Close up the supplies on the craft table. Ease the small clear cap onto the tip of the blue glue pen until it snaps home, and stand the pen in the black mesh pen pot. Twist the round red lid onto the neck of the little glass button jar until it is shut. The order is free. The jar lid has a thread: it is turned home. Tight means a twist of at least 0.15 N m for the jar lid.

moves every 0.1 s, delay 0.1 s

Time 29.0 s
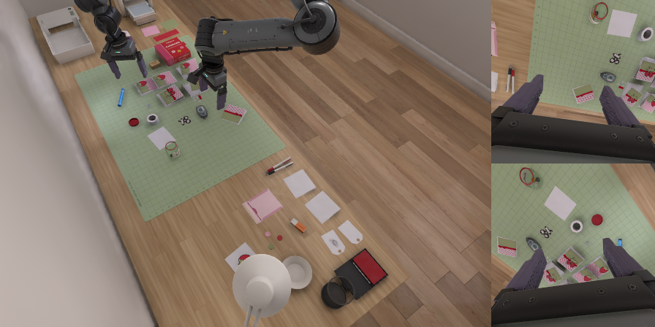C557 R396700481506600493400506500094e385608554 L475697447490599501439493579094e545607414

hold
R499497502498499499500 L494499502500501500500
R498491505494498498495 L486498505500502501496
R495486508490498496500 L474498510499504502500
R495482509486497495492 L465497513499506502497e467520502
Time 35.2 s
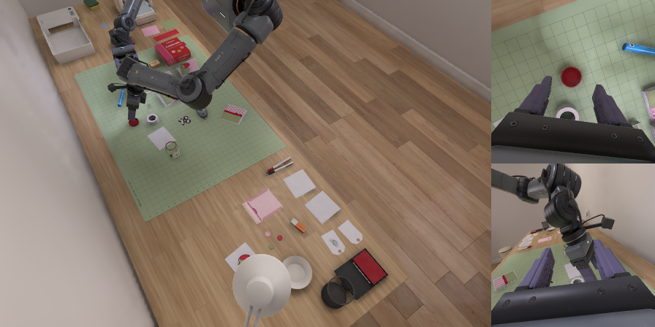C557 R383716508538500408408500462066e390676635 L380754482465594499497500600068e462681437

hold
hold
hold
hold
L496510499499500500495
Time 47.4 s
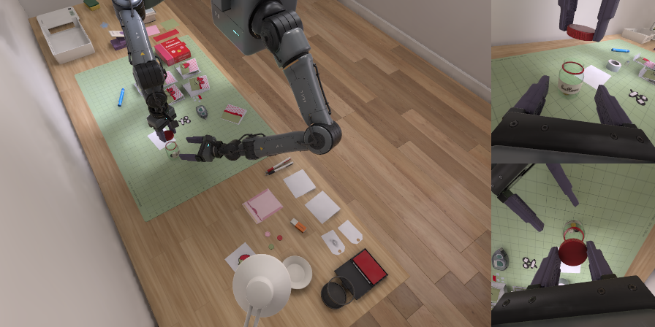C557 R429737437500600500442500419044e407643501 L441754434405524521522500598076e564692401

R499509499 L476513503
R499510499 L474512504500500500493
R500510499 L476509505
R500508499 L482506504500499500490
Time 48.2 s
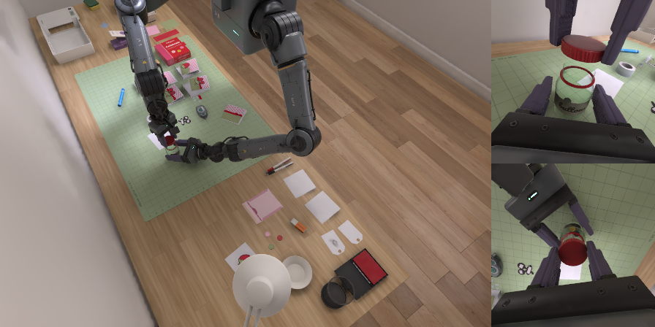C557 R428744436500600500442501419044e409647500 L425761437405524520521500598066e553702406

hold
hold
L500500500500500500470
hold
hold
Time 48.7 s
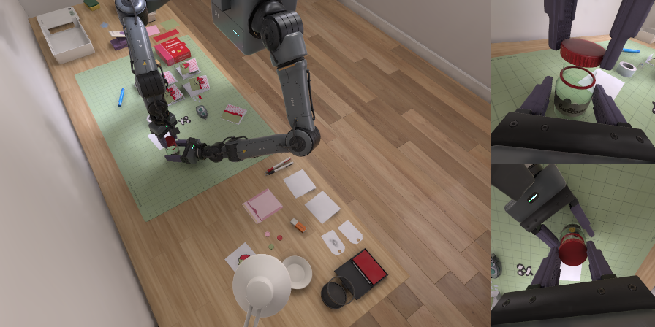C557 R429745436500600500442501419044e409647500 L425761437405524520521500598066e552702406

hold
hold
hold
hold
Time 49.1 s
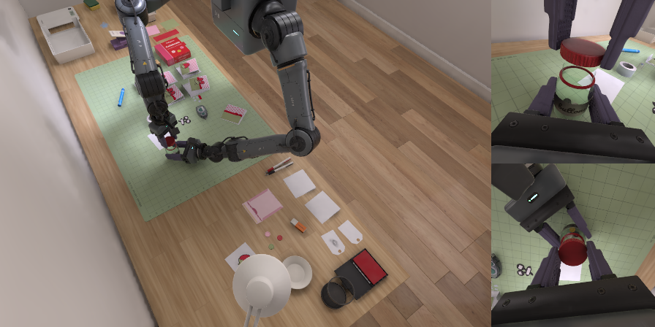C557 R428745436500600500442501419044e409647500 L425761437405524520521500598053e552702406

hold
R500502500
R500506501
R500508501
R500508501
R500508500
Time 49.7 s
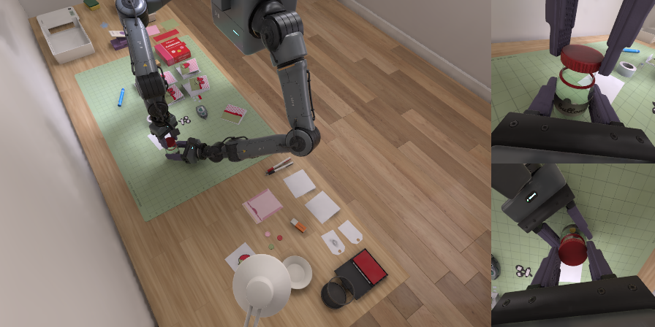C557 R428747436500600500442501419044e409649500 L425761437405524520521500598053e552702406

R501507500
R501506500
R500505500
R500505500
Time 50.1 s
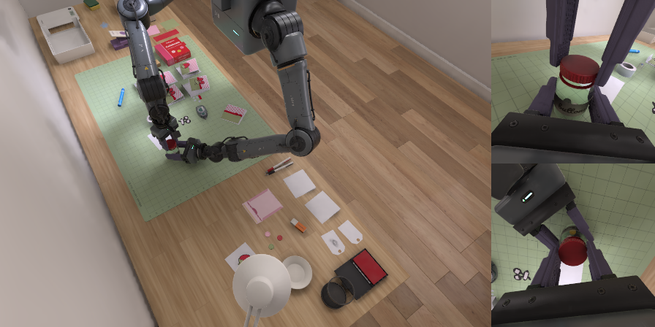C557 R429750436500600500442500419044e409650500 L425761437405524520521500598053e552702406

R500504500
R500503500500506500500
R500503500500516500500
R500502500500528500500
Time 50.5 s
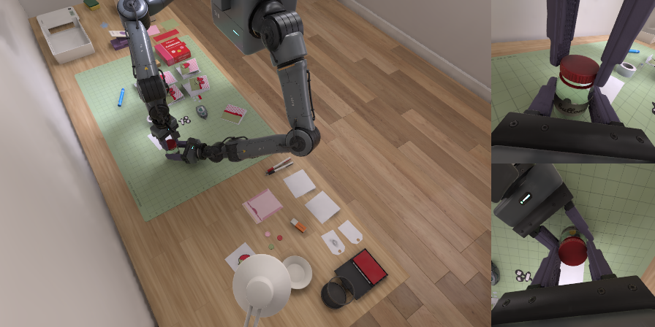C557 R429750436500600500433500426044e409651500 L425761437405524520521500598053e552702406

R500502500500538500500
R500502500500543500500
R499502500500545499500
R499502500500546499500
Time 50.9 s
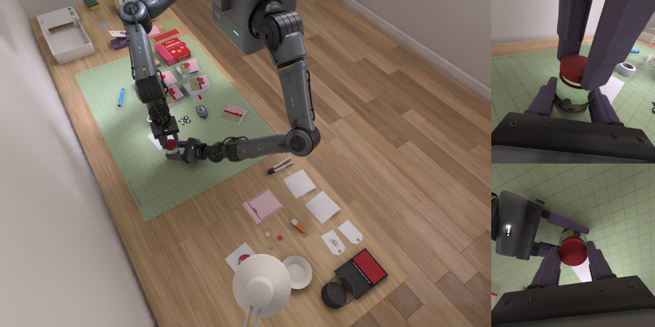C557 R428750436500600500402500479044e409656502 L425761437405524520521500598053e552702406

R500502500501546499500
R500502500501545500500
R500502501500545500500
R500502501500545499500
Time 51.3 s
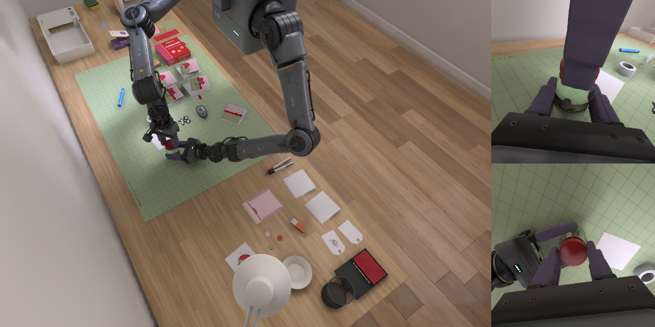C557 R428750436499600500411499546044e409661503 L425761437405524521521500598053e552702406

R500502501500545499500
R500503501501546499500 L500499500500500500500
R500502501501546499500
R500502501500545499500
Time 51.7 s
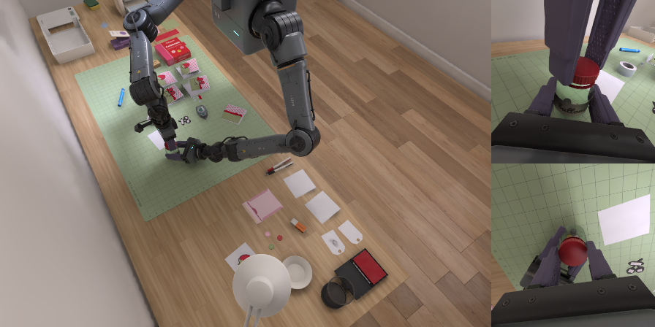C557 R428750436499600500462500592044e410665504 L425761437405524521521500598053e552702406

R500502501500545499500
R500502501500546499500
R501502501500545499500
R501503501500545499500
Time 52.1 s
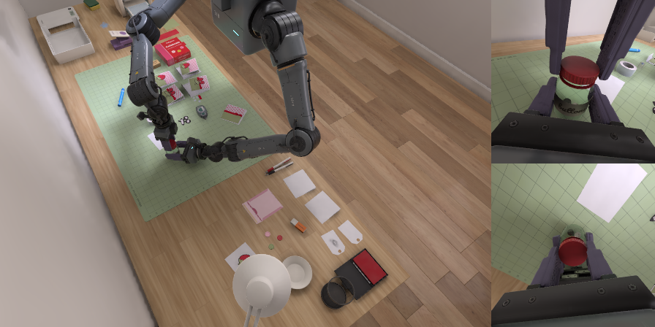C557 R428750436500600500529500596044e411669505 L425761437405524520521501598053e552702406

R501503500500545499500
R501502500500546499500
R501503500500546499500
R500503500500545499500
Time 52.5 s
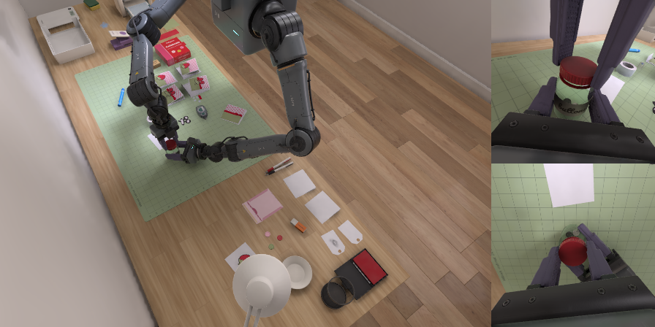C557 R428750436500600500584500555044e411669504 L425761437405524520521500598053e552702406

R501503500500545500500
R501502500500546500500
R501502500500545500500
R500502500500541499500
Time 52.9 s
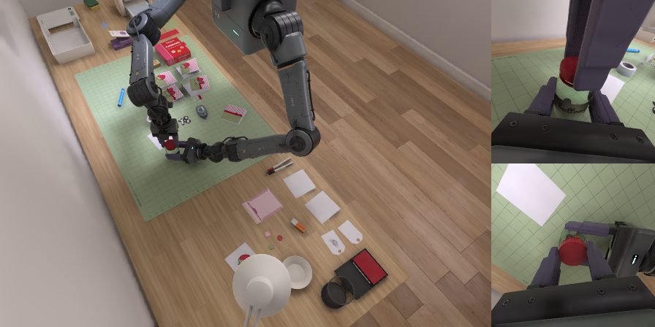C557 R429750436500600501599500489044e411669504 L425761437405524520521500598053e552702406

R500503500500535499500
R500502500500528500500
R500502500500523500500
R500502500500518500500
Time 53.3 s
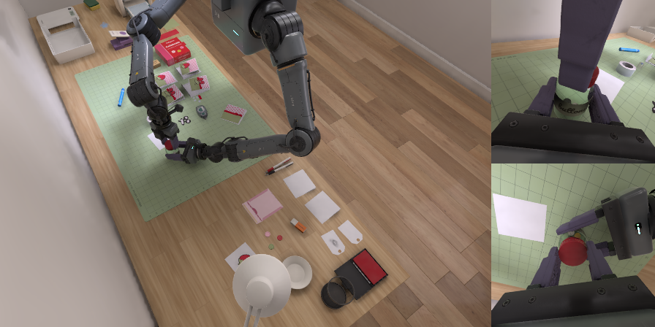C557 R429750436500600500586500448044e411669504 L425761437405524521522500598053e552702406

R500502500500514500500
R500502500499509500500
hold
R500502500
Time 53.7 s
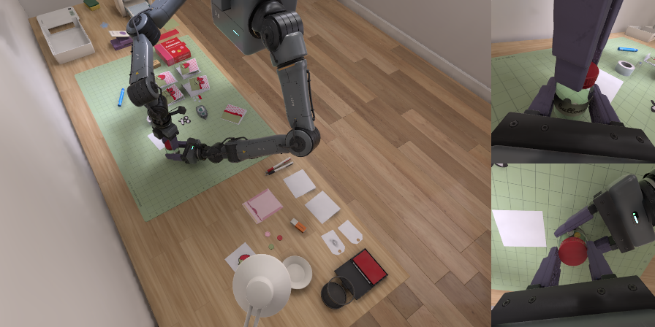C557 R429750436500600500579500439044e411669505 L425761437406524523523500597053e552701405

R500502500500503500500
hold
R500500500500500500500
hold
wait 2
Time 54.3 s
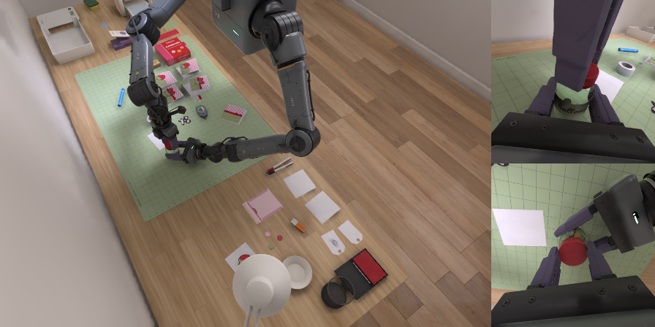C557 R429750436500600500580500440044e411668505 L425761437405524522522500598053e552701406

R500500500500500500500
hold
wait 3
R500500500500501500518 L500501499500500500523
hold
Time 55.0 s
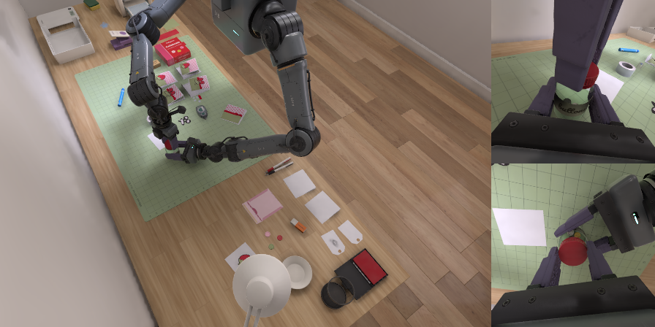C557 R429750436500600500581500441044e411668505 L425761437405524521522500598053e552702406

hold
L500500500
hold
hold
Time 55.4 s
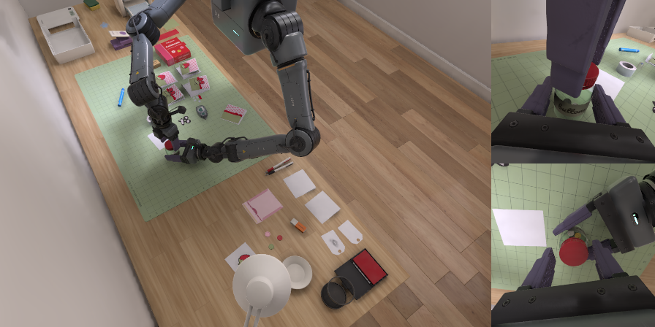C557 R429750436500600500580500440062e411668505 L425761437405524521522500598076e552702406

R500496500500502500500 L503497500
R500488500500504500500e493482498 L507491499
R496480505e486474502 L513484497
R488473514e478472512 L518477496
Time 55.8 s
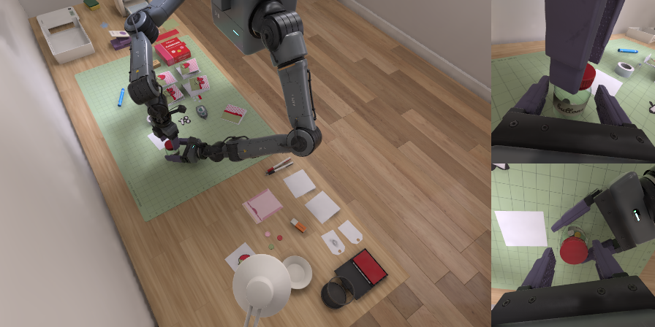C557 R428747437500600500578500437062e408662505 L427758436405524521522500598076e556699404

R481478524499499499500e471472521 L522472496500500498500
R474491533498496499500e466473533 L525468496499500495500
R470500538497493500500e467473538 L519469505498500492500
R470503540497492500500e470478544 L507473519497501490500
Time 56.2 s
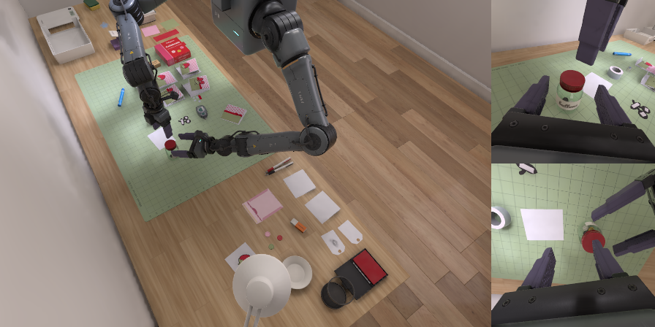C557 R419740449500600497580499440062e394649518 L438745435407530520522500598076e564686396

R469504541496492500500e474489547 L494481531497501489500
R468505540496491500500e478496550 L484490536497501488500
R468505540496490500500e482501552 L479497539497501487500
R469505539495490501500e485503557 L477499538496501487500
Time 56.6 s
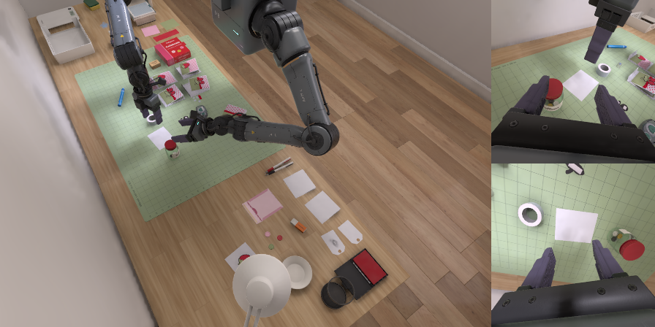C557 R405742467500600491588496452062e384647541 L434738448414547520523501597076e557691397

R470505539495490501500 L477501538496501486497
R470504539495490501500 L477503537497501486500
R469504538494490502494 L476506535497501486500
R469505539494490502500 L475509534496502485500
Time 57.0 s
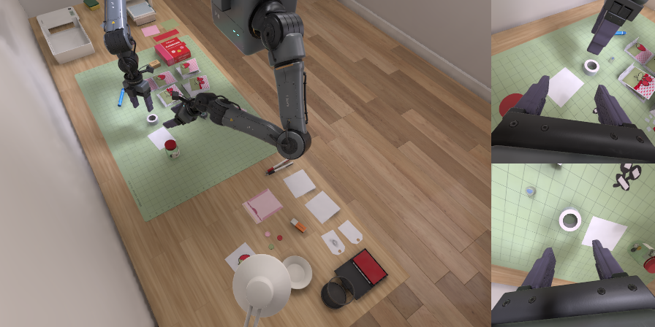C557 R392744484501599483594494467062e381647566 L424739465426565518525501597076e535704405

R469505539495490502489e505496550 L475511534496502485485
R469505539495490502500e508496547 L474512533496501485500
R469505539495490502496e510497544 L475512532496501486492
R469505540495490503500e512498541 L475512533497501486500
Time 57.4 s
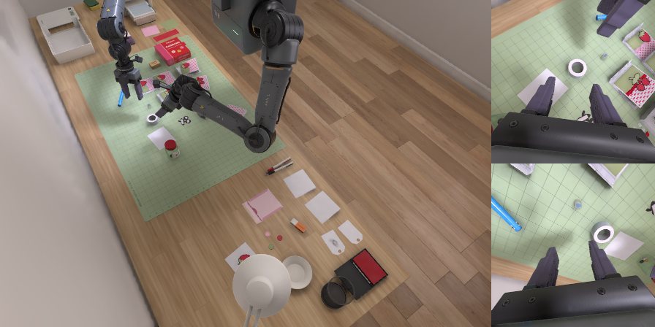C557 R378746502501597476598495483047e384646587 L412744480442580515527502596052e508713424

R469504539495491503495e513498537 L476512533497502487493
R469504539495492502500e513497532 L476511532497502488500
R472505536496492502497 L478510529497501489495
R474505533497494503500 L480509526498501491500
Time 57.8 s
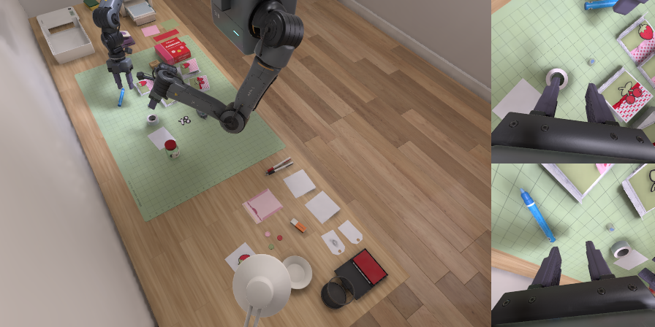C557 R364748519502595469600497497039e390645601 L401749494459590512529500596039e488711447

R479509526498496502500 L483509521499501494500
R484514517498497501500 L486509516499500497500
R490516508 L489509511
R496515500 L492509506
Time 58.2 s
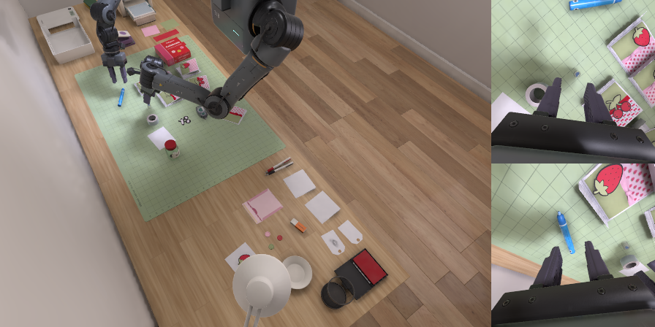C557 R356753530502594466600499503039e391647604 L394753503466594510530500595039e479705452

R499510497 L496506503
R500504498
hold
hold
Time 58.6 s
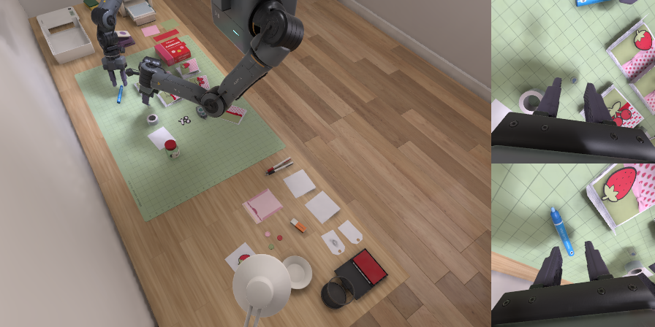C557 R355756529501594466600500503039e391648603 L392755505466594510530500595039e478704452

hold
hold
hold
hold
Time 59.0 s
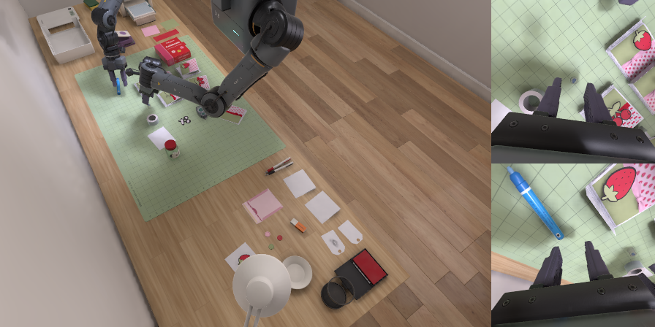C557 R355756529501594466600500503039e391648603 L392755505466593510530500595039e478704451

R496502505500497500497 L499505501500500500497
R492504511500493500500 L498510501500501500496
R489506515500490500500 L498513501
R487506517500488501500 L497515502500501500500
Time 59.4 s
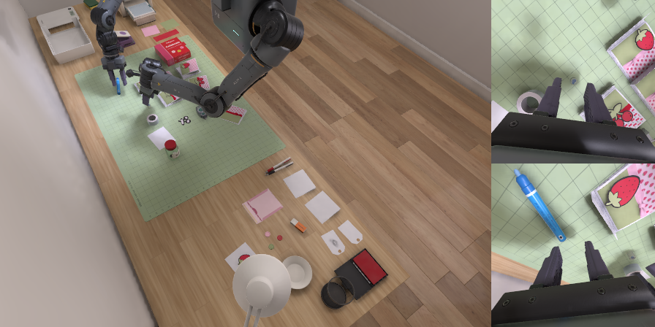C557 R353757532504594466599500510038e390648602 L392758505466593511530500595037e478704450

R486508519501488501500 L497516502
R486510519501489500497 L496515502500501500500
R490515513500493500500e494504488 L496512502
R494519506 L496510502
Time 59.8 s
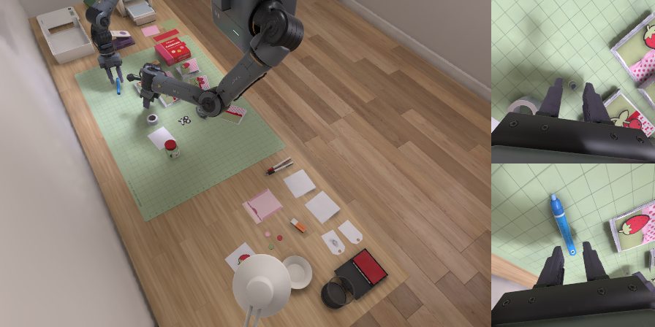C557 R347762540509594467596500527033e389650598 L390765506467594511532500595035e476703450

R498516500 L498508501500500500497
R500512498 L499505501
R500506497 L499503500500500500497
R500503498 L499501500501500500497
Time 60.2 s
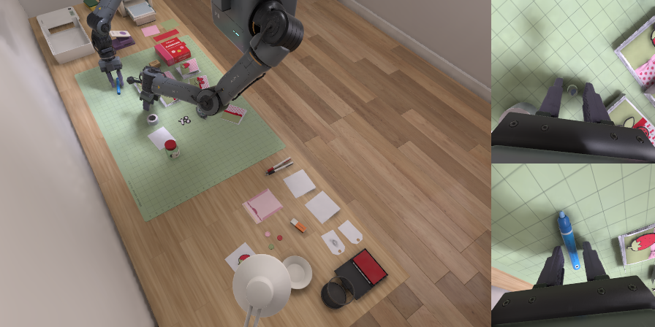C557 R346768540510594467596500528033e388652595 L389768506467594511532500595034e475702451

hold
hold
R500499501500500500467 L500500500500500500468
hold
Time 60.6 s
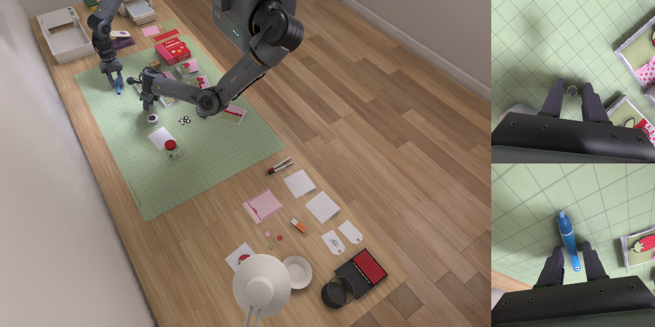C557 R346768540509594467596500528033e388653595 L389768506467594512532499595025e475702451

R500500500
hold
hold
hold
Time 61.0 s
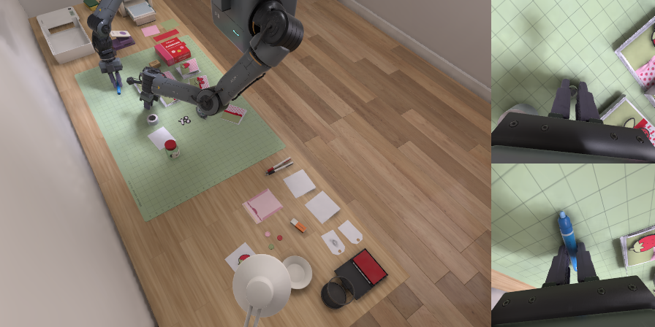C557 R346768540509594467596500528015e388653595 L389768506467594512532500595015e475702451

hold
hold
R500492500 L500496500
R500483500 L500490500
R501472497499498500500 L500485500
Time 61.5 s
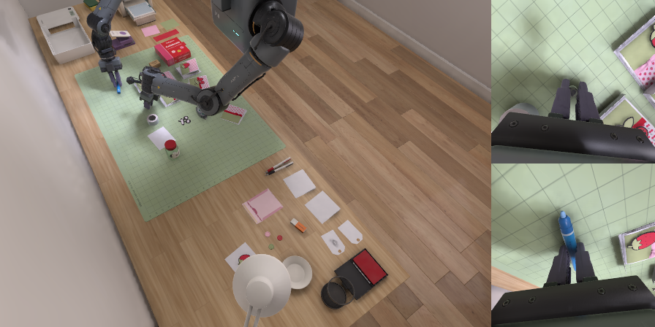C557 R346765540509594467596500528014e388651596 L389766506466593512532499595015e475702451

R505466492498494501500 L500481499
R512468483494483505500 L501475497500501500500
R519476474490472508500 L503472494500502500500e503502503
R523486469488468510500 L506472488500504500500e505504502
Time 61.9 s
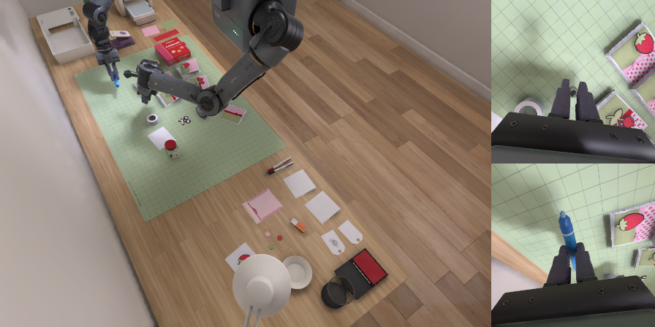C557 R351751533511592462586511551014e390645602 L389755505466593513533499594015e476702451

R524493468488468511500 L508474483500505500500
R522496469487469512500 L510478477500505500500
R520497471487470512500e498498495 L509481476500506501500e502500489
R516498478489476511500 L507485481500506501500e488480459
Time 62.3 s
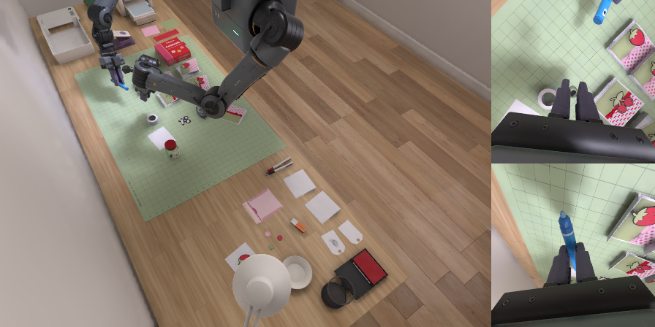C557 R361749519517586451548536580014e389644600 L393745496466593516541500591015e478704448

R511498483491483509500 L507492482500504500500e483470447
R509498485493485508500 L508495481500503498500e492478462
R511499486493484508500 L509494484501504499500e499487474
R514498482490480511500 L509490481501505500500e503487470
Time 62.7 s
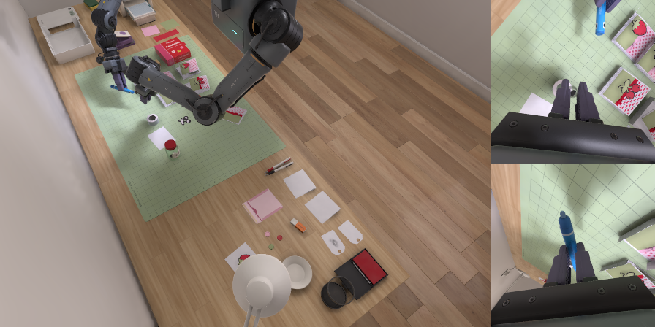C557 R366748512519582446520551584014e388644599 L397741489467593518547500589015e474694431

R517497476486475515500e500509499 L511487474501506500500e505483463
R518497473484473517500 L512485471501507501500e507479460
R519497474484473518500 L513485471501507501500e510477460
R519496474484474519500 L512485472501507501500e511475462
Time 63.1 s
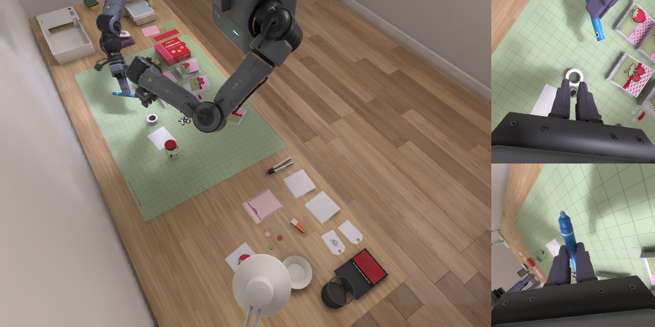C557 R374747500523574437473568569014e388647597 L402735477467592522555499584015e477686413

R518497474484475520500 L512485472501508501500e513473464
R519497474483476521500 L512485472501508501500e515472466
R520497474483476521500e498510492 L512485471501507501500e517471467
R520497473483477522500e499514492 L513485472501506501500e518470469
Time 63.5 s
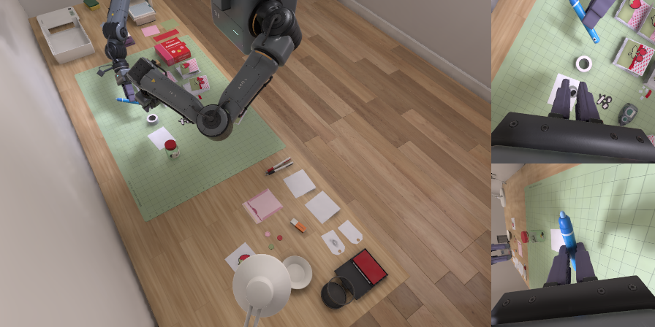C557 R382746489527565429431565533014e386650592 L407728464468591527564500577015e484673398

R519496472482479523500 L512485472501506501500e519470472
R520496472482480523500 L511485472501506501500e520469475
R521496471482480524500 L511486474501505501500e521477480
R522496470481481524500 L510487476501505501500e520486485
